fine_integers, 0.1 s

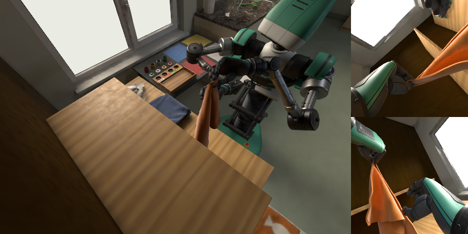R 533 -101 368, 98 18 -12, 22 -76 61, 34, tips 15 22 124, 21 71 125, 4 71 126, -13 72 121, -27 74 109. L 615 -45 563, 100 4 0, -4 100 -1, 0, tips 16 -43 125, 22 -53 126, 2 -49 124, -12 -47 122, -27 -49 109. Base. Camera 990 156 949, -39 -43 -81, -68 73 -6
53324,-10076,36818,19578,8732,18413,3415,1451,2220,12405,2112,7144,12536,396,7126,12558,-1269,7211,12141,-2738,7363,10924,61456,-4541,56325,-338,15668,260,0,1628,-4273,12489,2222,-5309,12650,188,-4892,12448,-1240,-4672,12190,-2740,-4916,10930,0,0,0

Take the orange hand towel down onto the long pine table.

53401,-8377,36830,20457,7292,19523,3432,1462,2201,12407,2110,7147,12534,398,7130,12555,-1266,7247,12138,-2732,7379,10924,61591,-4649,56421,-333,15651,240,0,2203,-8817,9586,1832,-2340,11089,478,-3821,11876,-1241,-4676,12194,-2709,-4942,10921,-27,-15,0
